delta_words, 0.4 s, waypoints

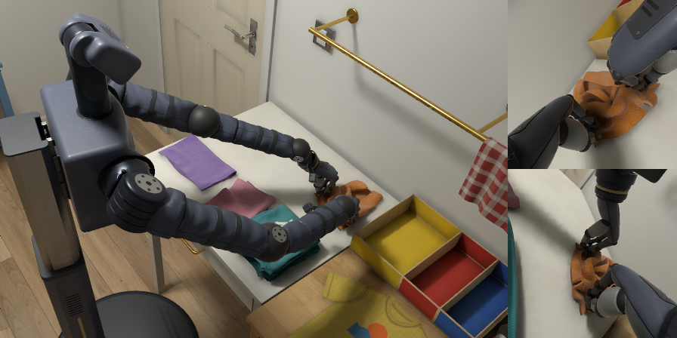R 350 1276 1118, 20 98 6, 15 -9 98, 0, tips 13 40 125, 21 45 124, 4 55 127, -12 47 122, -28 49 110. L 303 1277 1237, 0 100 0, -97 0 -23, 0, tips 15 -35 125, 21 -51 126, 5 -49 125, -13 -46 122, -28 -49 109. Base. Camera 2095, 4 69 72, 100 -6 0

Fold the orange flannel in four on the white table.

R up 7 near 2 tipaway 0 open 1t505530486i498488494m501488494r500500500l500500500 L left 2 up 8 away 1 tipaway 0t503469486i497519492m500507496r500500500l500500500 B500500500
